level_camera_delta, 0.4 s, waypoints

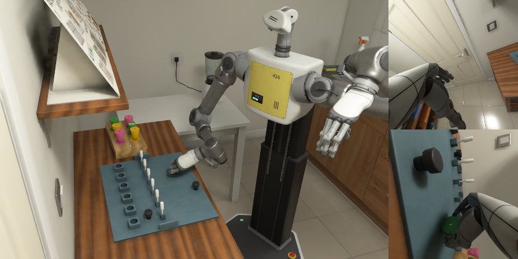R -71 1002 1362, -52 70 49, -73 -6 -68, 33, tips 13 16 134, 16 83 135, 7 47 80, -11 43 72. L 386 475 784, 0 100 0, 73 0 68, 104, tips 9 10 133, 25 -112 135, 7 -113 135, -11 -113 131. Base. Camera 1901, 1 49 87, 100 -2 0

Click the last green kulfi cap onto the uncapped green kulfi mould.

R500500500499499500481t500506500i501490499m500500499r500500498 L500500500500500500500 B500500500
